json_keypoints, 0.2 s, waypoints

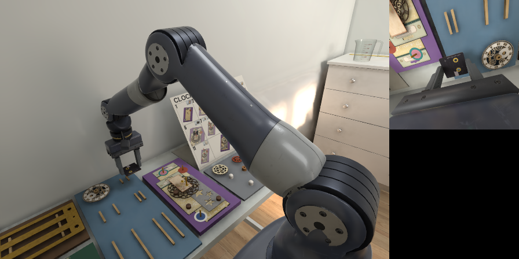R 644 110 74, 0 0 -100, -1 100 0, 55. Base. Camera -15 310 537, 71 -54 -46, -63 -77 -7
{"arm": {"points": [644.3, 110.4, 194.4, 644.5, 72.6, 74.4, 643.4, 148.1, 74.4]}, "base": [0.0, 0.0, 0.000]}

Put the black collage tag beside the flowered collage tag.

{"arm": {"points": [601.7, 75.0, 197.7, 601.3, 42.1, 77.7, 600.5, 107.8, 77.7]}}
